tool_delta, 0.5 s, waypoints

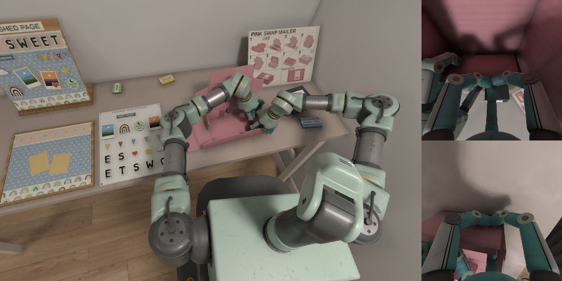R 287 802 570, -10 98 18, -21 15 -97, 5, tips 0 -9 131, 5 0 131, -15 10 132. L 252 756 630, 47 87 17, -70 24 68, 1, tips 0 8 131, 3 -5 129, -10 -6 129. Base. Camera 822, 6 85 52, 100 -7 0

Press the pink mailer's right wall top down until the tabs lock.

R502501508499500500495t500508495i487495491m511492492 L515506526499504499499t500498500i499503502m509504502 B500500500
